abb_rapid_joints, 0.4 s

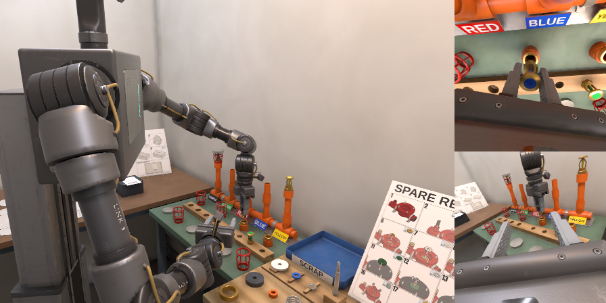R joints 14 19 -68 93 -3 11 -161, 369 112 185, 31 95 0, 95 -31 0, 66. L joints 52 46 -74 73 -70 -21 123, 495 410 79, 0 0 -100, 21 -98 0, 28. Torso joints 902. Base. Camera 268 -837 668, 12 96 -25, 99 -12 1
T_ROB_R: MoveAbsJ [14.0,19.0,-68.2,93.3,-3.4,10.6,-160.7], vmax, fine, tool0;
T_ROB_R: g_MoveTo 66.4;
T_ROB_L: MoveAbsJ [51.9,45.6,-73.9,73.1,-70.0,-20.8,122.5], vmax, fine, tool0;
T_ROB_L: g_MoveTo 28.5;
Set_torso [902.4];
Set_base [0.0,0.0,0.0];

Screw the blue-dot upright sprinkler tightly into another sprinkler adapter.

T_ROB_L: MoveAbsJ [49.1,44.0,-71.3,69.4,-68.3,-22.4,133.3], vmax, fine, tool0;
T_ROB_L: g_MoveTo 0.8;
